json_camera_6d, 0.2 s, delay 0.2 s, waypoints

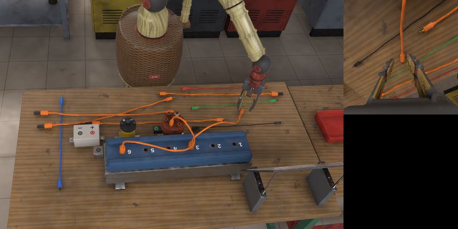R 360 -43 1848, -10 62 78, -92 -36 17, 42. Base. Camera 2262, 11 -61 -78
{"arm": {"position": [0.360, -0.043, 1.848], "rotation": [-0.386, 0.695, -0.606, -0.917, -0.362, 0.169], "gripper": 0.042}, "base": [0.000, 0.000, 0.000]}

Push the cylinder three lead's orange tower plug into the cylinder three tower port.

{"arm": {"position": [0.352, -0.031, 1.861], "rotation": [-0.381, 0.697, -0.608, -0.919, -0.359, 0.164], "gripper": 0.024}, "base": [-0.001, 0.001, 0.000]}
